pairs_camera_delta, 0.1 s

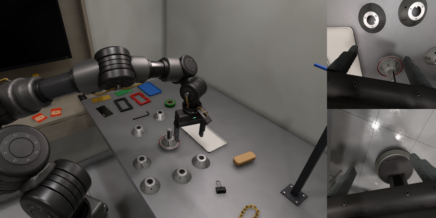R -155 295 438, 0 83 56, -40 52 -76, 110. L 101 106 850, 0 82 57, -96 16 -24, 93. Camera 674, 0 -83 -56

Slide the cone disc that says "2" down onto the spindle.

R: position x=+0 y=+0 z=+1 rotation rx=+0.0 ry=+0.0 rz=+0.0 | L: position x=+37 y=+36 z=-15 rotation rx=-0.2 ry=+0.2 rz=-0.3
